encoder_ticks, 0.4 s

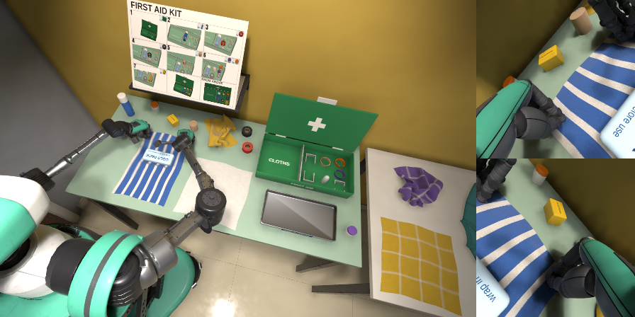R joints 72 34 -85 75 52 -42 35, 628 -111 15, 3 2 -100, 94 33 4, 0, tips 15 44 124, 22 49 125, 6 46 125, -12 47 122, -28 49 109. L joints 45 18 -41 75 29 -58 13, 625 79 14, 4 -2 -100, -93 35 -5, 0, tips 13 -48 123, 22 -49 125, 3 -45 124, -12 -47 122, -27 -48 110. Torso joints 270. Base. Camera 65 -458 1019, 48 6 -87, 22 -97 5
2867,2432,1078,2905,2634,1569,2446,0,15,44,124,22,49,125,6,46,125,-12,47,122,-28,49,109,2565,2250,1581,2899,2374,1383,2197,0,13,-48,123,22,-49,125,3,-45,124,-12,-47,122,-27,-48,110,270,0,0,2048

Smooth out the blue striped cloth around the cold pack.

2874,2465,1085,2948,2644,1555,2438,0,16,47,120,21,54,125,4,57,126,-14,65,124,-32,65,112,2572,2257,1579,2913,2397,1368,2169,1,16,-46,121,21,-53,125,3,-57,126,-14,-63,124,-30,-62,112,270,0,0,2048
